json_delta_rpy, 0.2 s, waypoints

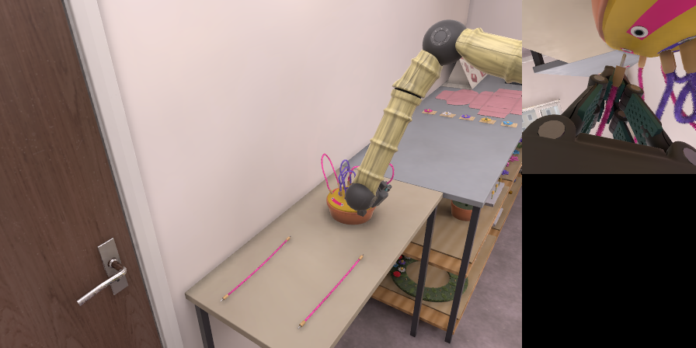R 715 -309 107, 4 -92 -38, 85 -17 50, 3. Base. Camera 282 865 847, 56 -68 -48, -79 -61 -8

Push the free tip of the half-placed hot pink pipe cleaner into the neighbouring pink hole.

{"arm": {"position": {"x": 4.3, "y": 0.7, "z": -7.6}, "grip": 0.00}, "base": {"forward": -0.1, "left": 0.0, "turn_left": -0.1}}
